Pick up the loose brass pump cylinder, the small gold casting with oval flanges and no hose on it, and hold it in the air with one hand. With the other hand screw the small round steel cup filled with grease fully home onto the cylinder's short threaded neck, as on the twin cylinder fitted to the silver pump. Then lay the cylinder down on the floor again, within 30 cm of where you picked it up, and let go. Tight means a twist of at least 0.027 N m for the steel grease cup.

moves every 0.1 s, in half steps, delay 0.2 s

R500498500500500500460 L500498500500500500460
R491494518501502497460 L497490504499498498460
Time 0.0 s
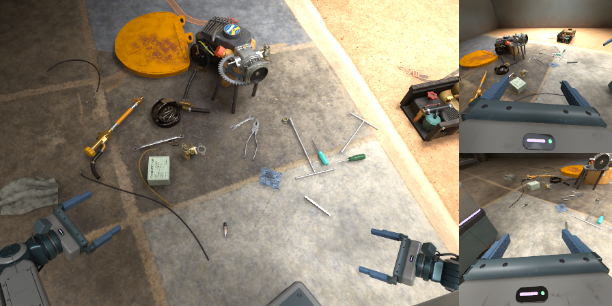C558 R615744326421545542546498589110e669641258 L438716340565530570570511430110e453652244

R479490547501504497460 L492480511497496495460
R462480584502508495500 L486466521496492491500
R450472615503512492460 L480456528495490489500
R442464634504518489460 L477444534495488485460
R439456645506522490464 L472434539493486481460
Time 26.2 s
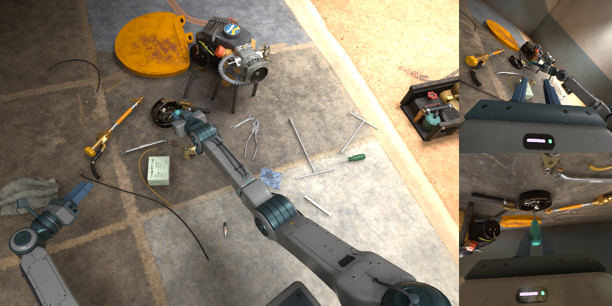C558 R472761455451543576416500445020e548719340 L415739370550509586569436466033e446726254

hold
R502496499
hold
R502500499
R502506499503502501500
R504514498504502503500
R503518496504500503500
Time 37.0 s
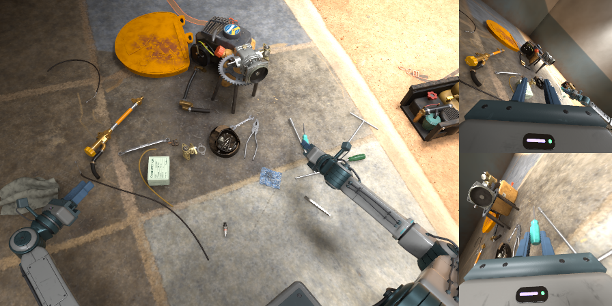C558 R594769429473547584587550499020e662723311 L415739370550509586569436466033e446726254

R580544485518458437500
R565550487513466451500
R542554490509478469500
R523554493504488482500
R509548496
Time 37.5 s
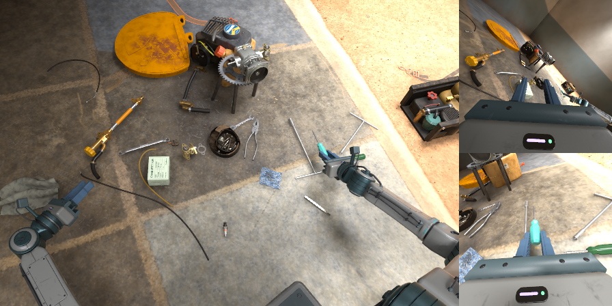C558 R610779426470550581595505532020e669716309 L415739370550509586569436466033e446726254

R502540499
R500524500
R500510500
hold
hold
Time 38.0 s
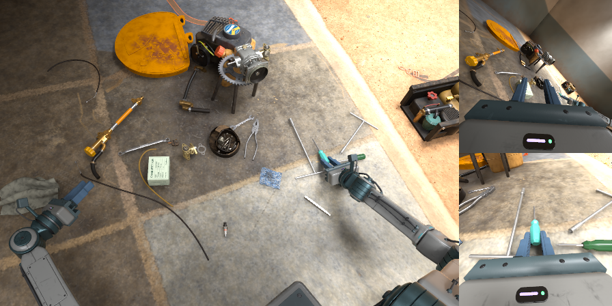C558 R612788426470550581594500535020e665723307 L415739370550509586569436466033e446726254

hold
R499496498500500500510
hold
hold
hold
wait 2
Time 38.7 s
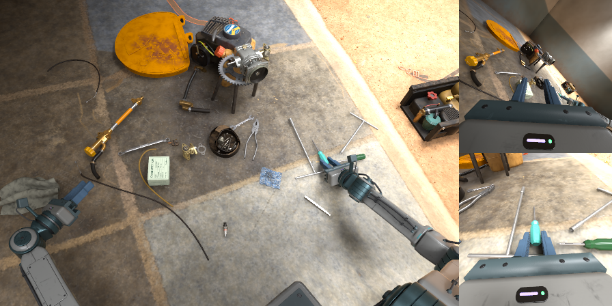C558 R612788425470551581594500535030e665723307 L415739370550509586569436466033e446726254

R503488496
R505476488
R506458481501504506500
R500442478496510515500
R483432484492522538500
R458432501483536564500
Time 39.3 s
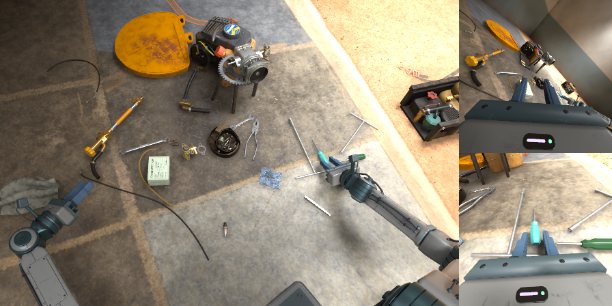C558 R613784424470550581594501534030e669717307 L415739370550509586569436466033e446726254

R438438515477550588500
R428444525472558604500
R423452525468560610500
R425456524464560612500
R426464522461560614500
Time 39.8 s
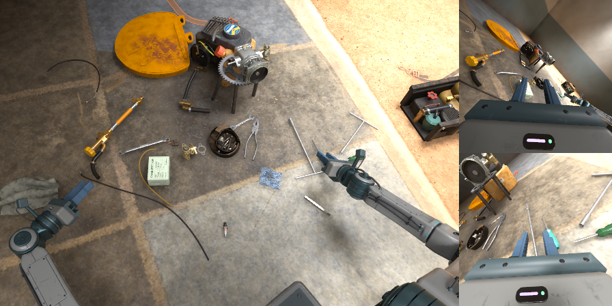C558 R603773425470546584586551503030e668717310 L415739370550509586569436466033e446726254

R428470521458558613500
R427476519457558611500
R428482518455556610500
R428486516452556609500
R430490517451556607500
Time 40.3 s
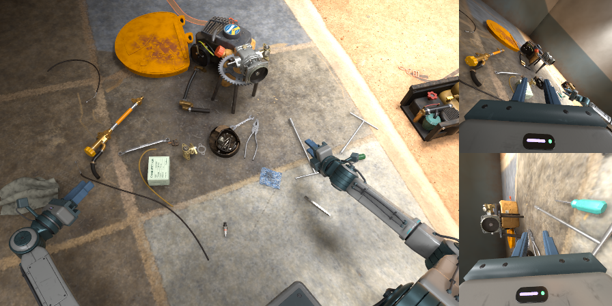C558 R589767430469545584519589459030e657728312 L415739370550509586569436466033e446726254

R428492516448558607500
R427494519446558606500
R425494520446556606500
R422494523443556605500
R421492526441556601500
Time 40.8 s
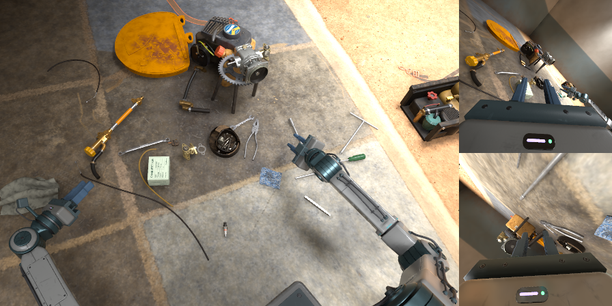C558 R574766433466550580440554441030e643736316 L415739370550509586569436466033e446726254

R418490528438556600500
R419486530435556598500
R419486530434558596500
R420486531430558593500
R420488531428558592500
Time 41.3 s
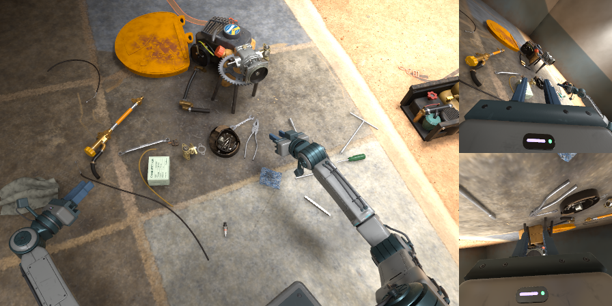C558 R559765439459556572409476467030e627740323 L415739370550509586569436466033e446726254

R421490531425558587500
R422494528421556584500
R424498523419556579500
R428506518415558576500
R429512511412558571500
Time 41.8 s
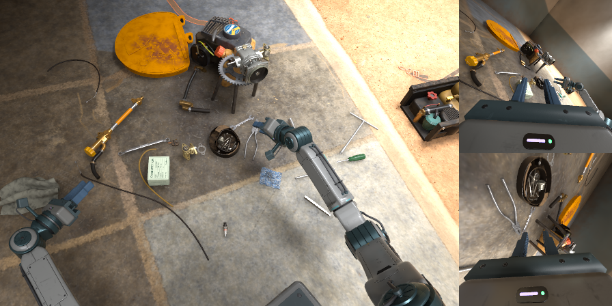C558 R543764445449562560441424528030e610738333 L415739370550509586569436466033e446726254

R430520504408558566500
R433524496410554561500
R435528490409552555500
R441528485414548548500
R445524480420544540500
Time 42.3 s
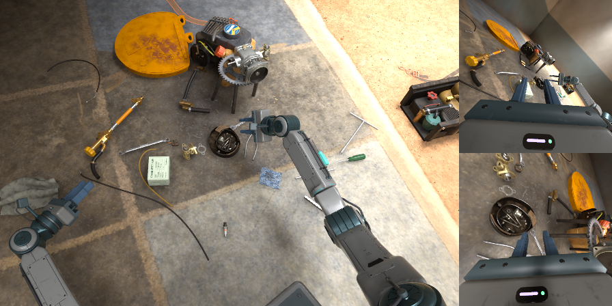C558 R529768447439567542498445584030e596733341 L415739370550509586569436466033e446726254

R452522480431538532500
R456520480439530526500
R467524483455522518500
R479528490472514512500
R488526495
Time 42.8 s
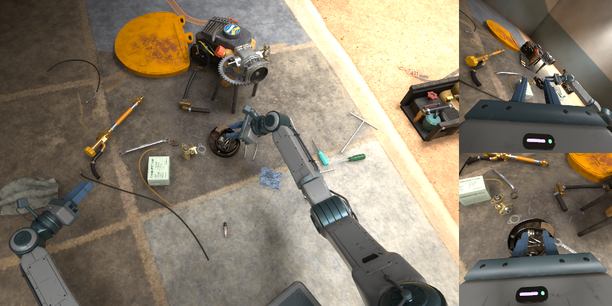C558 R518774443430567525532497595030e587728345 L415739370550509586569436466033e446726254

R495516498
R497506499
hold
hold
hold
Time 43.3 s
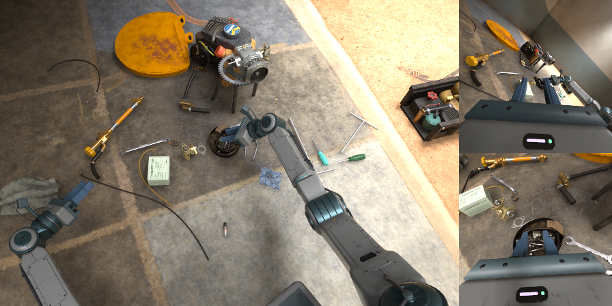C558 R516778443429567523536506593030e585727346 L415739370550509586569436466033e446726254

R498504501
R494512501
R490520503502500499500
R490522503
R491522504504500498500
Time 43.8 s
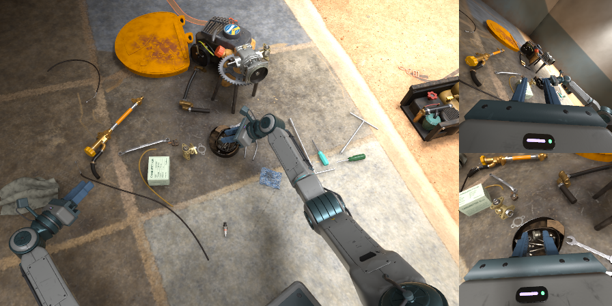C558 R515780443429567523536506593030e583727346 L415739370550509586569436466033e446726254

R490520503
R492518502
R492514502502500499500
R495510503
R496508502
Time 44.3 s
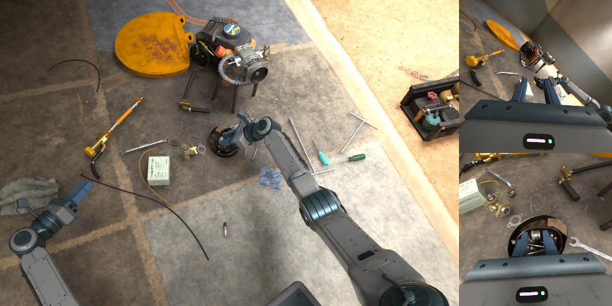C558 R514785444430567524536504593030e580724347 L415739370550509586569436466033e446726254

R498504501
hold
hold
hold
R499496498502500499481
hold
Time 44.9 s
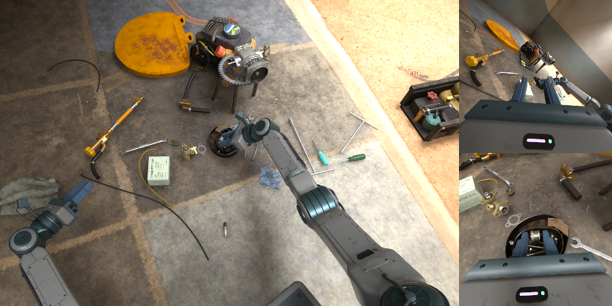C558 R513786444430567524536504593030e578723348 L415739370550509586569436466033e446726254

hold
hold
hold
hold
R502492499 L503498501501500502500
R506472499 L508500507500502513500
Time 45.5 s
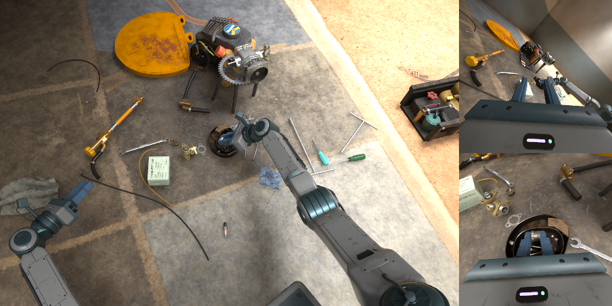C558 R513786444430567525536503593018e578724348 L415739370550509586569436466033e446726254

R511446495501500502500 L514504515502504526500
R505416488497500504500 L523508524501506542500
R490398480495498507500 L529512530501508555500
R451406469489498514500 L534516537502510566500
R414428458485498519500 L537516537503512572500
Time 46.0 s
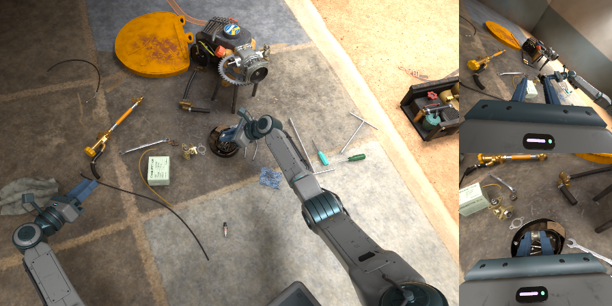C558 R514776442429566524536505593018e584728345 L418741374550518585579451464033e447725257

R386454447479498524500 L538520539504514574500
R375468442477498525500 L539520538503516577500
R374476436474496524500 L539518537503520577500
R372482432471496523500 L540518536503522577500
R375484429471496522500 L539516534502522575500
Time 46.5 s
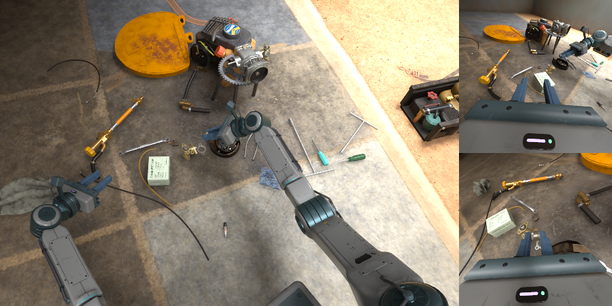C558 R493766433420558514532522592018e575729343 L426745381543540581589496454033e454724263

R376484426470496520500 L540516531503522572500
R379482424469496518500 L539514528503522568500
R381478423469494518500 L537512524503522563500
R387478422470494515500 L535510520500520558500
R395476425471494514500 L534508519500518554500
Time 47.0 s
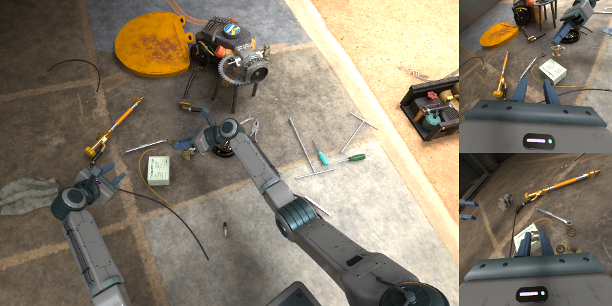C558 R468764418412548501525545585018e561726340 L434749388531557576572539442033e463723269

R409478430474494511500 L530506516499518547500
R418480436476496510500 L527504513501516542500
R431482443479496508500 L523504511500514536500
R443484448483496506500 L520502508500512531500
R455488460487496506500 L516502505499510525500
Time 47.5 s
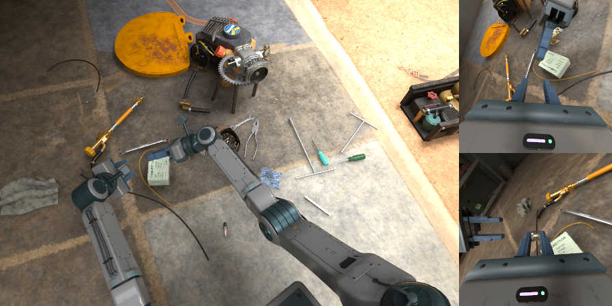C558 R450760405409539490518562576018e550723337 L440751391520565573548559435033e471724271

R466488468489496505500 L513500504499508521500
R478492479 L508500503
hold
L502498499499502503500
L502496499
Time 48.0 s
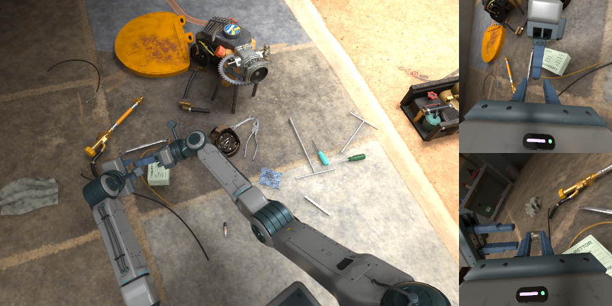C558 R443759399408535485514568572018e546722335 L442752392515568572536564432033e475724272

hold
hold
L501502506
L501508511
L504516516
L503518519
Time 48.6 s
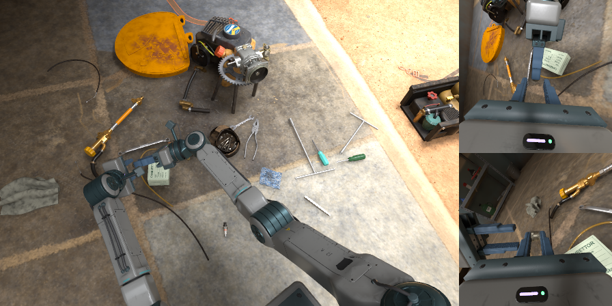C558 R443759399408535485514568572018e546722335 L442752392515568572536564432033e474723273

L504520521501498502500
L503516519
L504514516
L502512513
L501510511
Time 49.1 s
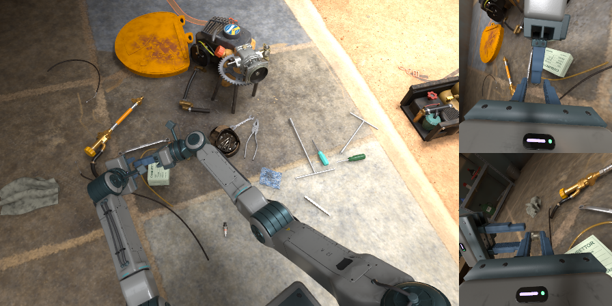C558 R443759399408535485514568572018e546722335 L443756396514568572536564432033e473720275

L502506508
L501502506502500499500
hold
hold
hold
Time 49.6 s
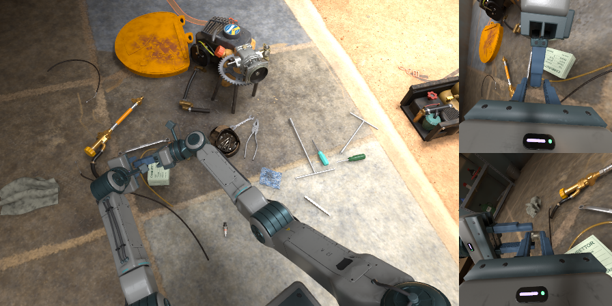C558 R443759399408535485514568572018e546722335 L443758398514568572536564432033e473718276

hold
hold
L501496497500500500482
hold
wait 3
L500498500
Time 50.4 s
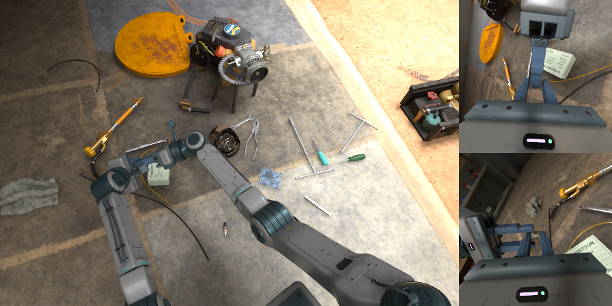C558 R443759399408535485514568572018e546722335 L443758398514568572536565433021e473719276

L500498500500500500493
L500498500500500500504
hold
L500496500
hold
hold
hold
hold
R499496498500500500518
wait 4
R502496499
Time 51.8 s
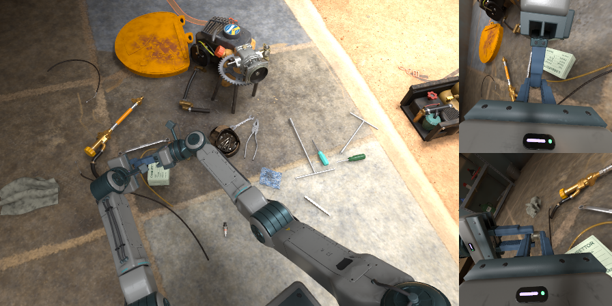C558 R443759399408535485514568572036e546722335 L443758398514568572536564432021e473718276

R507494501
R516492501
R526488503
R536484504
R546478524517500498500
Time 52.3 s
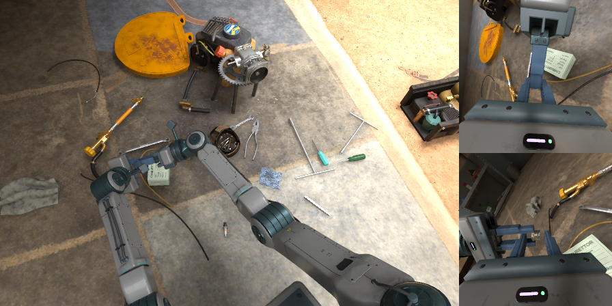C558 R444758399408535485514568572036e547724335 L443758398514568572536564432021e473718276

R556472557548498498500
R567464589580496495500 L495490494499492489500
R579460613606492492500 L486478485493478468500
R590460621620488485500 L475462472487460444500
R596460620626486479500 L467448461479444423500
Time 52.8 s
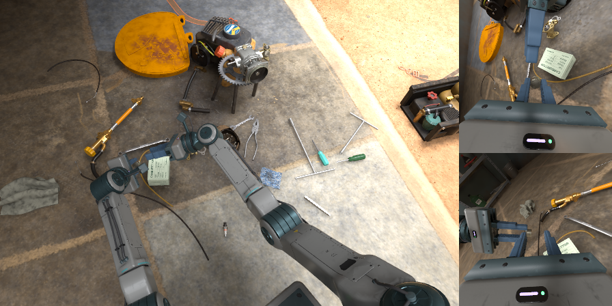C558 R456753411409541497514538591036e555727337 L442758398515568572542561433021e472719276

R602468610627484472500 L461440450475436410500
R608480598626482466500 L461436444470432405500
R613494582624478458500 L462436443467434407500
R617510569621476451500 L465438444465438412500
R621524553619472443500 L467442447465444421500
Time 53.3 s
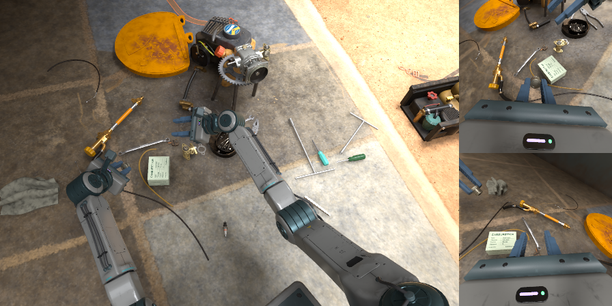C558 R476748432416548526501453588036e567729339 L435747388525568568589511456021e465720272

R625538540615470435500 L471446452465450430500
R629548525610468429500 L474452457468458440500
R635554515606466422500 L478458462470464450500
R637556505602462418500 L483466466476470461500
R640554497597460413500 L487472473479476468500
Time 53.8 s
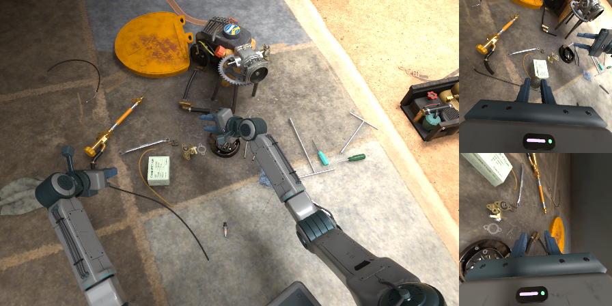C558 R502756440431552551455415526036e583739334 L429737379536569563591460491021e457718270

R642550493593458409500 L493480481487484478500
R642542489591458405500 L495486489491490487500
R644532488587456402500
R641520487584456400500
R640510488581454394500
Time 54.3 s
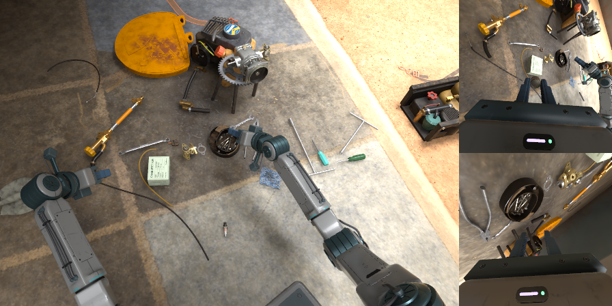C558 R530767439447551568415463462036e605746324 L427733375539570560584447507021e454717269

R636502490578454392500
R633498489575454391500
R629494489571452388500
R625492486568452385500
R623492485564450383500
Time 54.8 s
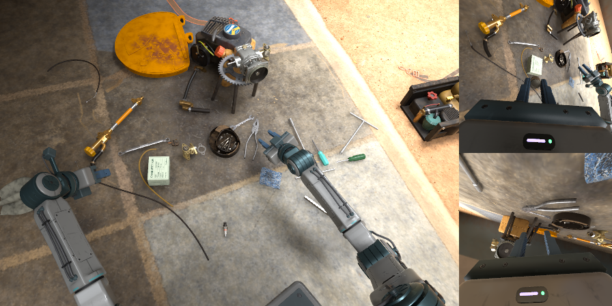C558 R558768437460546579438551440036e628744317 L427733375539570560584447507021e454717269

R619496483560450383500
R615502480556448380500
R612508477552448380500
R610514474548446377500
R607520468544444379500
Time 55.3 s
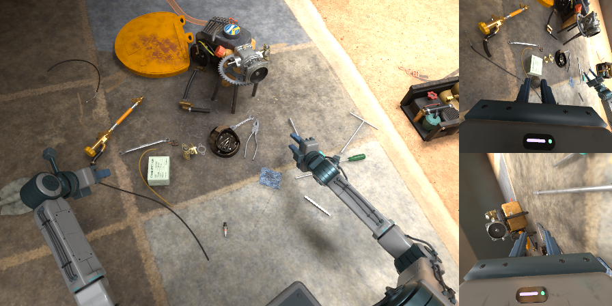C558 R582769433467542585521591463036e650734312 L427733375539570560584447507021e454717269

R605526465539444382500
R597530462536446388500
R589532464529448398500
R577530466524454410500
R565524469520458423500
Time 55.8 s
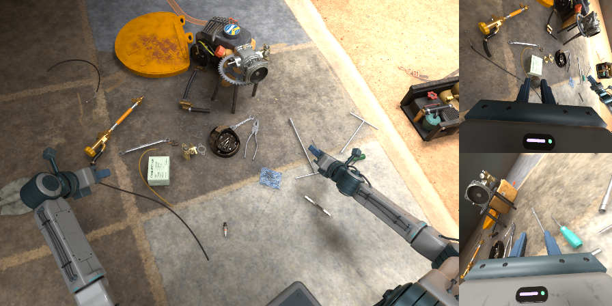C558 R602774426469544584587548506036e666720309 L427733375539570560584447507021e454717269

R554520473515464436500
R544516476512470447500
R533512481507478461500
R519506488504486478500
R511500495
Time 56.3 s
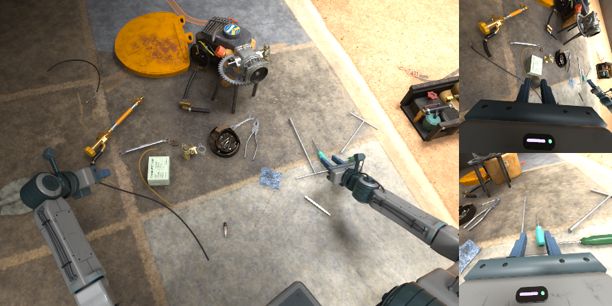C558 R613779421470549582595505532036e673712308 L427733375539570560584447507021e454717269

hold
hold
hold
R498506505
R496518511
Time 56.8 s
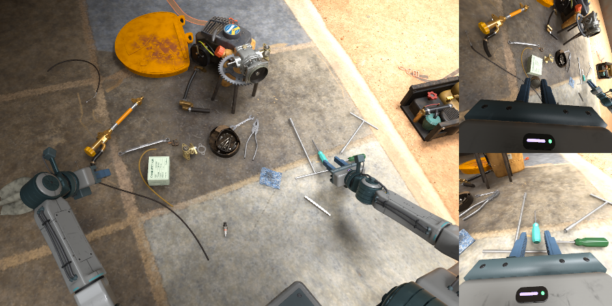C558 R614780420469550581594500535036e674710308 L427733375539570560584447507021e454717269

R494528514502500499500
R493530517
R493528517
R494524514
R495520512
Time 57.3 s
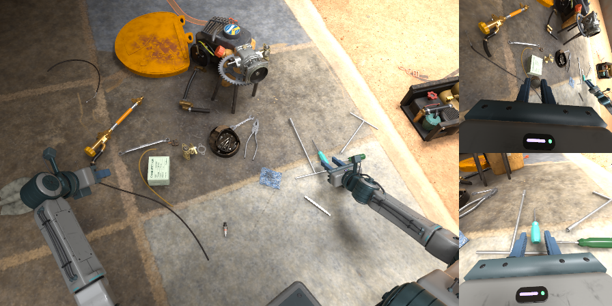C558 R613785423470550581594500535036e669719307 L427733375539570560584447507021e454717269

R496514509
R496508506
hold
hold
hold
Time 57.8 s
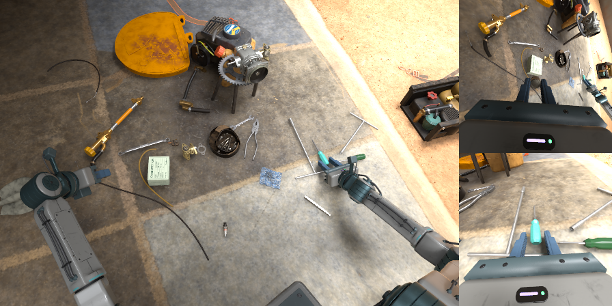C558 R612789425470550581594500535036e665723306 L427733375539570560584447507021e454717269

hold
R499496498500500500464
hold
hold
R502496499
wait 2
R500490500
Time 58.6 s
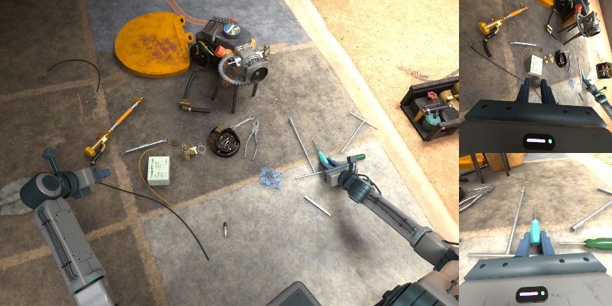C558 R612789425470550581594500535020e665724307 L427733375539570560584447507021e454717269

R500464500
R494434501498504505500
R466408513494518528500
R431398523489536555500
R401406534482552581500
